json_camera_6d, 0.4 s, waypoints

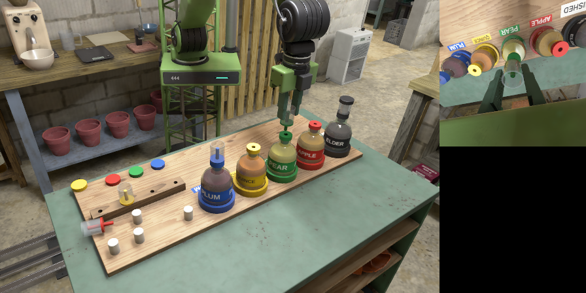R 176 -79 876, -2 82 57, 84 -29 46, 34. Base. Camera 638, 2 -82 -58
{"arm": {"position": [0.176, -0.079, 0.876], "rotation": [-0.542, -0.490, 0.683, 0.840, -0.295, 0.455], "gripper": 0.034}, "base": [0.000, 0.000, 0.000]}

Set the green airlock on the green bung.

{"arm": {"position": [0.180, -0.074, 0.880], "rotation": [-0.542, -0.488, 0.684, 0.840, -0.298, 0.453], "gripper": 0.000}, "base": [0.000, 0.000, 0.000]}
